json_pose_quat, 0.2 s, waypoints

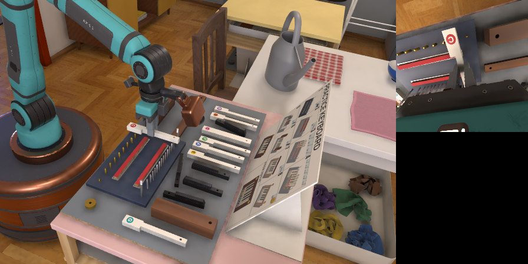R 707 -67 72, 0 0 -100, -12 99 0, 11. Camera 1153 -713 731, -32 70 -64, 88 47 8
{"arm": {"position": [0.707, -0.067, 0.072], "rotation": [0.000, -0.062, 0.998, 0.000], "gripper": 0.011}}

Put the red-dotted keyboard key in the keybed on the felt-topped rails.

{"arm": {"position": [0.707, -0.068, 0.066], "rotation": [0.000, -0.063, 0.998, 0.000], "gripper": 0.000}}
